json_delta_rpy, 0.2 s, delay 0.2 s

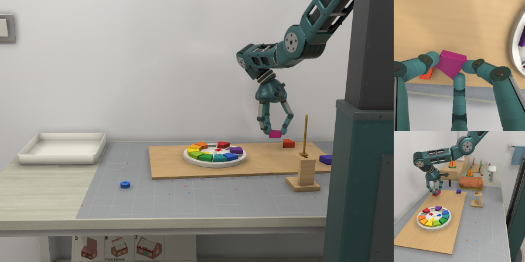R 469 141 80, -6 -3 -100, 36 93 -5, 28, tips 0 -40 154, 11 7 153, -11 7 153. Base. Camera -1004 432 497, 96 -4 -28, -3 -100 1

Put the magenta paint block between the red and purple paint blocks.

{"arm": {"position": {"x": -6.4, "y": 20.2, "z": -0.7}, "rotation": {"roll": -0.6, "pitch": -1.7, "yaw": -22.5}, "grip": 0.09}}
